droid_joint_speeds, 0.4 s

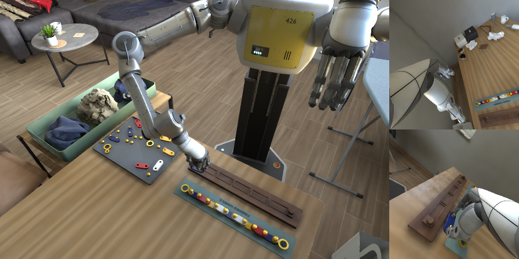R joints 56 60 -87 94 -67 32 118, 513 -163 80, 0 0 -100, 11 99 0, 26, tips 14 21 134, 16 78 135, 7 47 72, -11 45 64. L joints 100 63 -58 123 83 -96 82, 581 128 582, 0 0 -100, -100 0 0, 104, tips 9 10 133, 25 -112 135, 6 -113 135, -11 -113 131. Torso joints 777. Base. Camera 1056 45 863, -66 -27 -71, -37 93 -1

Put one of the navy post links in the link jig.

[0.39, -0.49, -0.29, -0.10, -0.39, -0.22, 0.85, 0.89, 0.000, 0.000, 0.000, 0.000, 0.000, 0.000, 0.000, 0.000, 0.000, 0.000, 0.000, 0.000, 0.00, 0.00, 0.00, 0.00, 0.00, 0.00, 0.00, 0.00, 0.000, 0.000, 0.000, 0.000, 0.000, 0.000, 0.000, 0.000, 0.000, 0.000, 0.000, 0.000, 0.000, 0.000, 0.000, 0.000]
